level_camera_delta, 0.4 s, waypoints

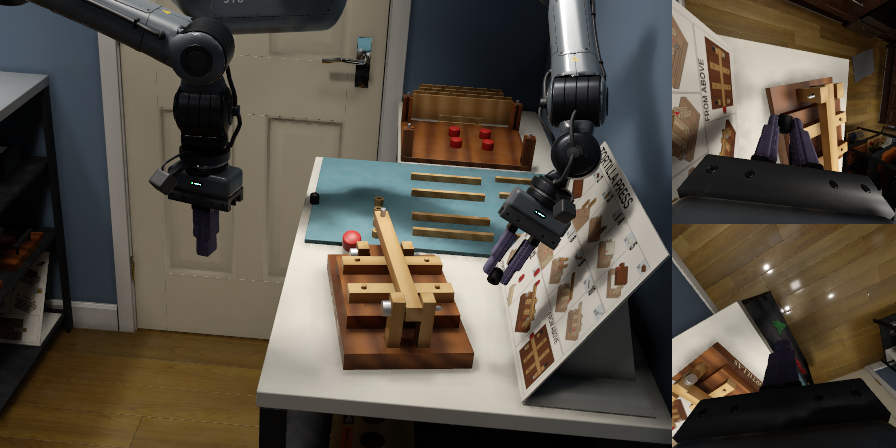R -157 577 1066, 0 100 1, -94 0 35, 0. L 282 616 1100, -48 85 -21, -87 -42 27, 19. Base. Camera 759, 2 45 89, 100 -5 0

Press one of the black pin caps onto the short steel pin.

R560510500500534500500 L492502494485532501482 B500500500
